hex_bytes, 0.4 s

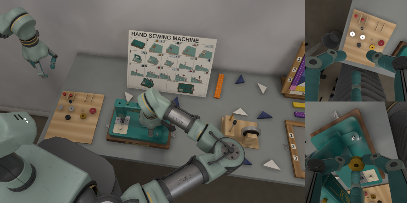R 3 892 485, 0 99 16, -90 7 -44, 24, tips 0 -20 146, 17 10 145, -18 9 145. L -432 762 674, 0 100 1, 75 0 66, 41, tips 0 29 147, 24 -14 146, -25 -14 146. Base. Camera 1047, 1 83 56, 100 -1 0

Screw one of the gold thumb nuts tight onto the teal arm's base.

83C76E92E7F9807861EFD800800800800800800800800800800800800800800800B52800800800800800800800800800800800800
